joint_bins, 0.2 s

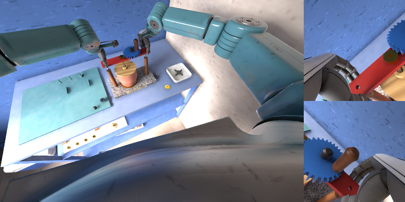R joints 84 24 -86 67 60 -56 38, 647 -132 229, 0 0 -100, 98 21 0, 37, tips 15 20 124, 23 73 125, 7 73 125. L joints 93 21 -101 81 54 -70 83, 599 103 231, 0 0 -100, -98 -21 0, 37, tips 15 -21 124, 24 -73 125, 6 -74 125. Torso joints 408. Base. Camera 101 -17 625, 46 -13 -88, -27 -96 0

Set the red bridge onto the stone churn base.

125 126 128 125 126 131 128 60 128 128 128 128 128 128 128 128 128 124 127 127 125 125 131 129 60 128 128 128 128 128 128 128 128 128 128 128 128 128
